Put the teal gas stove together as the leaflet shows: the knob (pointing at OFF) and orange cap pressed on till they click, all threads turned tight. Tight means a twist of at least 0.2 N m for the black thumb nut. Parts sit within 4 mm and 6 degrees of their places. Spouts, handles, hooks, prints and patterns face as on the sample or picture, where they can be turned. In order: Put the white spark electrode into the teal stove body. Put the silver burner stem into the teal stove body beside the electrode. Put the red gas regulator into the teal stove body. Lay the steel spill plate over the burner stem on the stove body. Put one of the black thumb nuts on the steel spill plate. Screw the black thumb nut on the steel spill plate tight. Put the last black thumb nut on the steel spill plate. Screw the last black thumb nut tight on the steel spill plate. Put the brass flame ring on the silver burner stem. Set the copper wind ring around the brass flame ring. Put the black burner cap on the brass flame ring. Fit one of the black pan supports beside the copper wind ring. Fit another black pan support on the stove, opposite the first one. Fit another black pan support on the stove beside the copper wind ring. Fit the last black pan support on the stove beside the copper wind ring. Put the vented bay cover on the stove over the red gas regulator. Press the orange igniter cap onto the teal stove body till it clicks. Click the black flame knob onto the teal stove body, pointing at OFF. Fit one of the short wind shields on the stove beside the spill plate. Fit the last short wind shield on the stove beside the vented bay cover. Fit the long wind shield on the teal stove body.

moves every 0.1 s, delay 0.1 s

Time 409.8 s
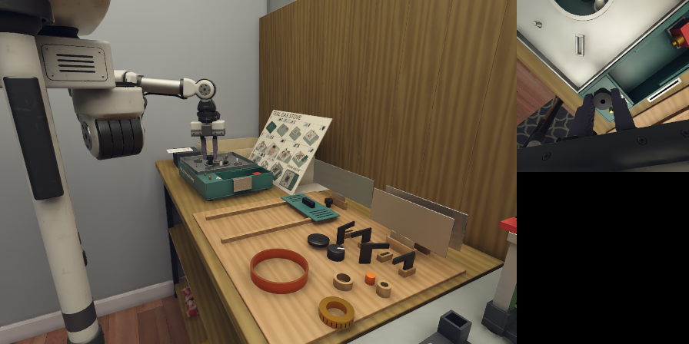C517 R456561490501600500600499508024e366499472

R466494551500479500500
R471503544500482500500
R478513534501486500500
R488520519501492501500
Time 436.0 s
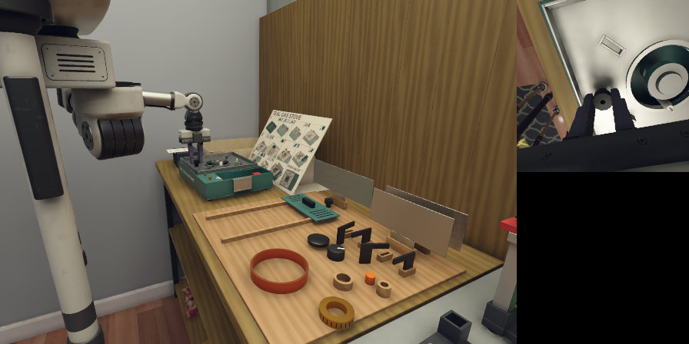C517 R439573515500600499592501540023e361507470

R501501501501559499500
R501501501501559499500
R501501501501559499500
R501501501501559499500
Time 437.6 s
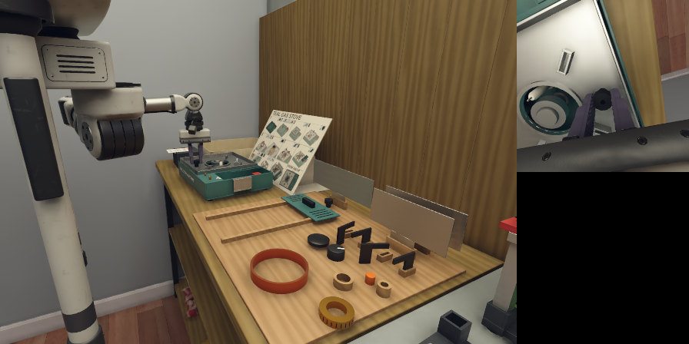C517 R439573515499600500404499474023e360520471

R501501501500559499500
R501501501500559499500
R501501501500555499500
R501501500500536499500
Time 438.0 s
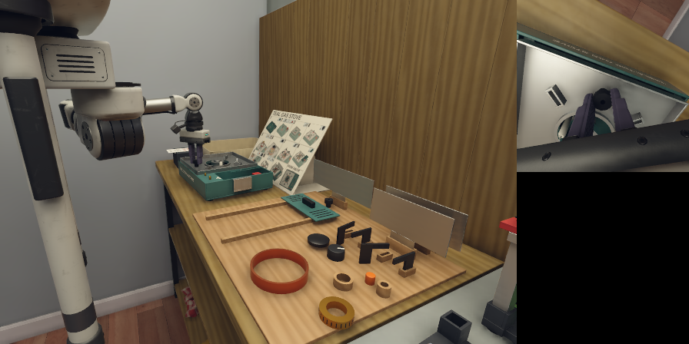C517 R439573515499600500415499553023e360522472

hold
hold
R500501501500500499500
hold
hold
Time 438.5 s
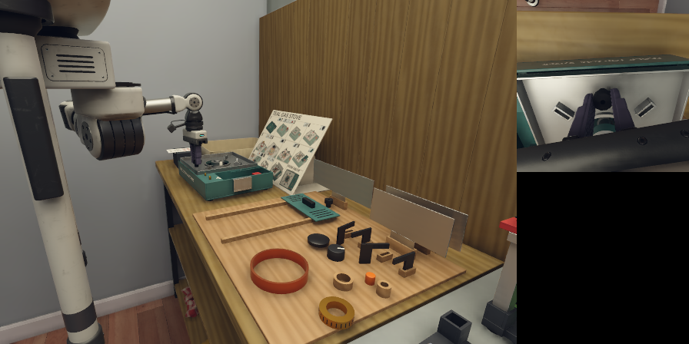C517 R439573515499600500436499577023e360523472

R501501501500500499510
R501501500500500499508
hold
hold
R500500500500496500500
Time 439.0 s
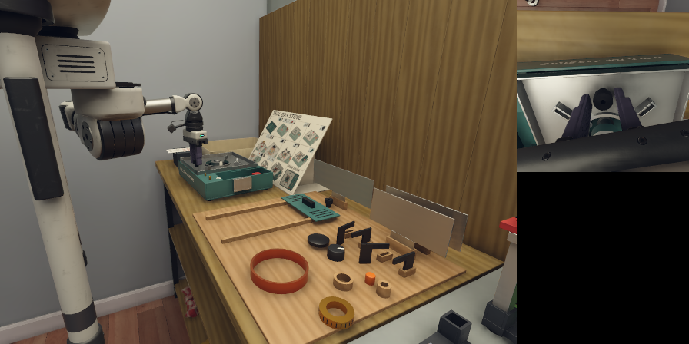C517 R439573515500600500436500577033e360523472

R500500500500477500500
R500500501500457500500e500499500
R499500500500446500500
R500500500500444500500
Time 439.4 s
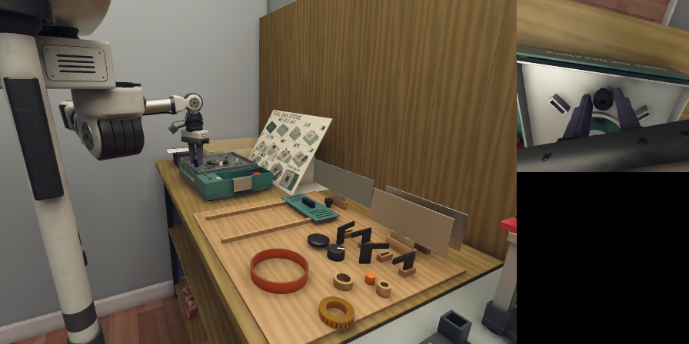C517 R439573515500600500416500555031e360523472

R500500500499443500500
R500500500499443500500
R500500500499443500500
R500500500500443500500
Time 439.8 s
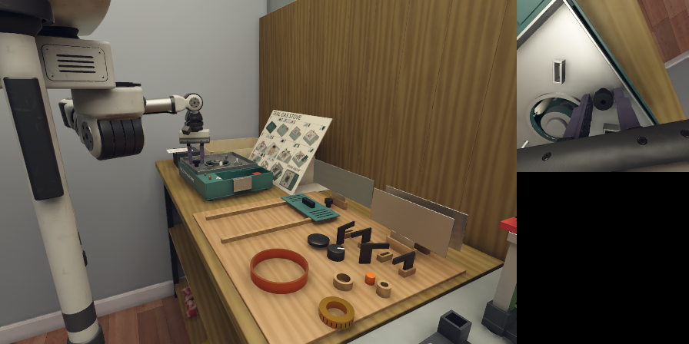C517 R439573515500600500402500478031e360521472

R500500500500443500500
R500500500500443500500e499497499
R500499500500443500500
R500500500500444500500
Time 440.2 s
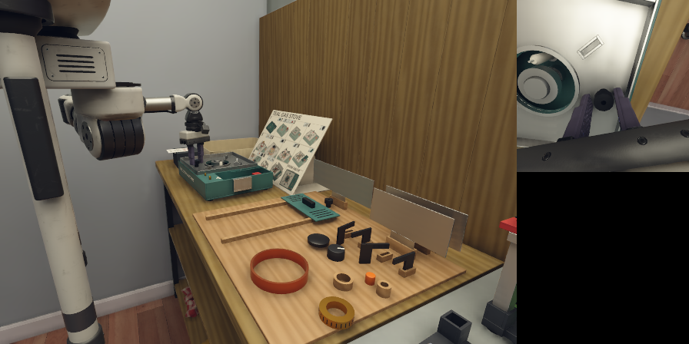C517 R439573515499600500447500415031e360519471

R500500500499444500500
R500500500499443499500
R500500500500443500500
R499500500500443500500
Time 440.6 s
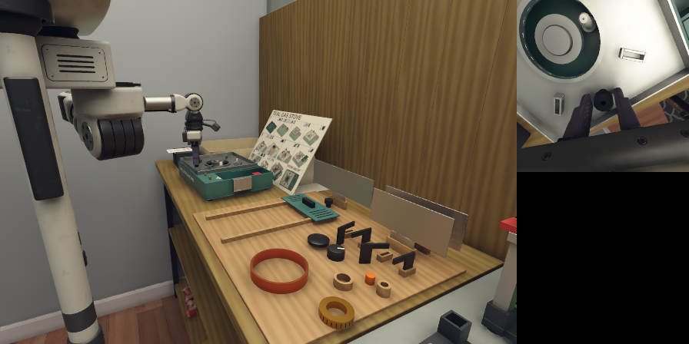C517 R439573515500600499524499403031e360516471

R500500500500443500500
R500500500499443500500
R500500500499443500500e500494499
R500500500500443500500
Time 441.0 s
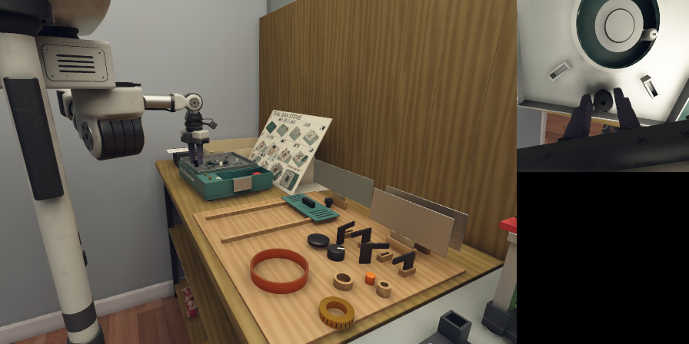C517 R439573515500600500586500450031e360513471

R500500500500443500500
R500500500500447500500
R500500500500466500500
R500500500500486500500
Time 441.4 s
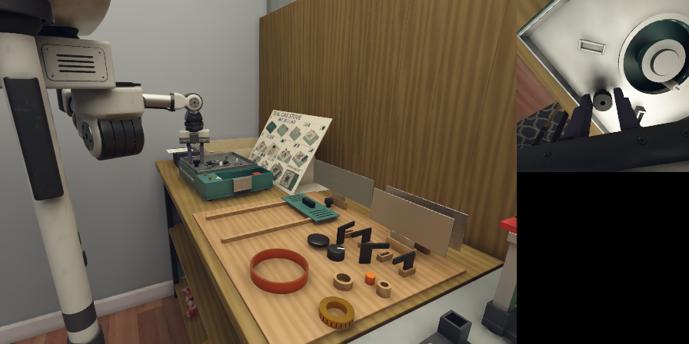C517 R439573515500600500597500525031e361509470

hold
R500500500500500500469
hold
hold
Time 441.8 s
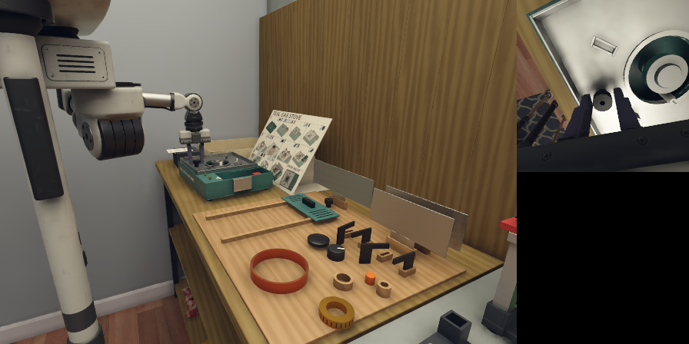C517 R439573515500600500593500537031e361509470

hold
hold
hold
R501500500500522500500
R501500500500544500500
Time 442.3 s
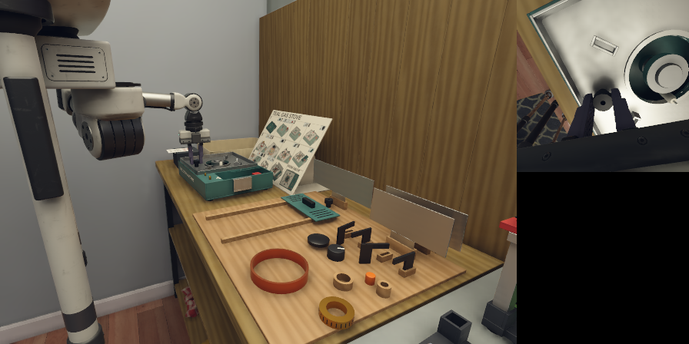C517 R439573515500600500593500537024e361509470

R501500500500556500500
R501500500500556500500e499513502
R501500500500556500500
R501500500501557500500
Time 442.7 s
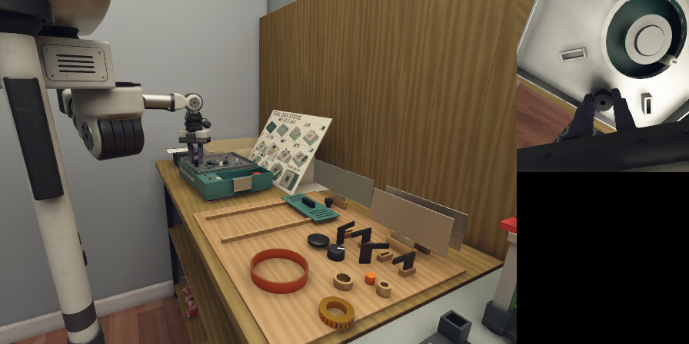C517 R439573515500600500596500470024e360512471

R501500500501557499500
R501500500501556499500
R501500500501556500500
R501500499501556500500
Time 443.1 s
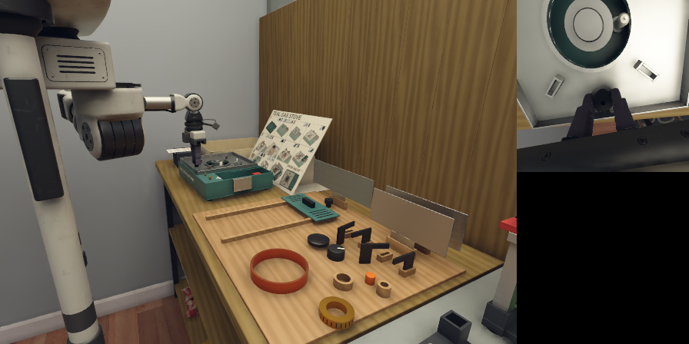C517 R439573515500600500546500411024e360516471

R501500499501557500500
R501500499501557500500
R501500499501556500500
R501500499501556499500e499509500
